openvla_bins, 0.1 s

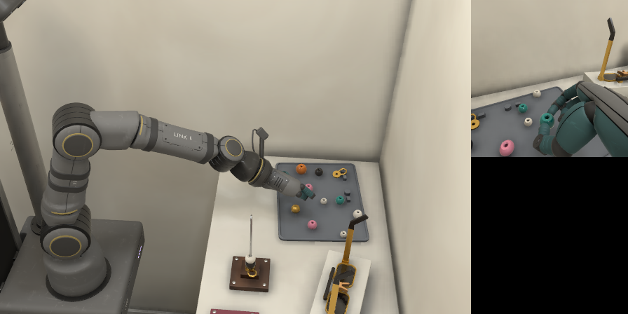R 156 75 1373, 52 23 82, 68 47 -56, 8, tips 14 24 90, 15 53 92, 5 37 56. Base. Camera 1824, 0 -76 -65

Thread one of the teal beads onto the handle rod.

120 128 111 128 130 131 0 128 128 128 128 128 128 128 128 128 128 128 128
